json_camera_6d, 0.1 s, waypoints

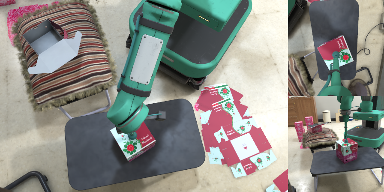R -42 144 903, 0 34 94, 30 90 -32, 40. Camera 1285, 1 -34 -94
{"arm": {"position": [-0.042, 0.144, 0.903], "rotation": [0.954, -0.280, 0.105, 0.299, 0.899, -0.321], "gripper": 0.040}}

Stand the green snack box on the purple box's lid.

{"arm": {"position": [-0.044, 0.140, 0.894], "rotation": [0.954, -0.279, 0.105, 0.298, 0.898, -0.322], "gripper": 0.040}}
